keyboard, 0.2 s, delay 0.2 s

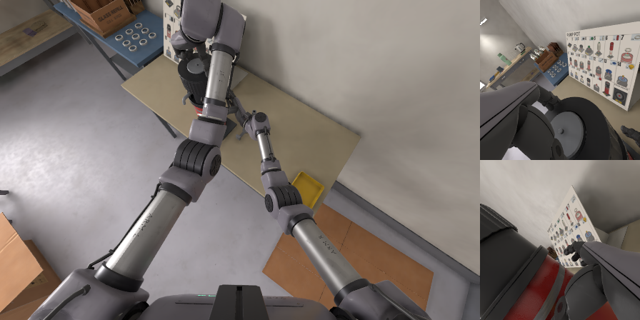R -101 584 487, -99 1 14, 14 0 99, 96, tips 15 -32 111, 28 126 111, 5 126 112, -18 126 108, -44 120 88. L -143 393 493, -2 100 2, 64 3 -76, 96, tips 14 13 122, 26 -105 125, 5 -106 124, -11 -40 66, -27 -38 60. Base. Camera 789, 0 94 35, 100 0 0

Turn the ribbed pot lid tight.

L> a1 s1 e19 middle 0 0 1
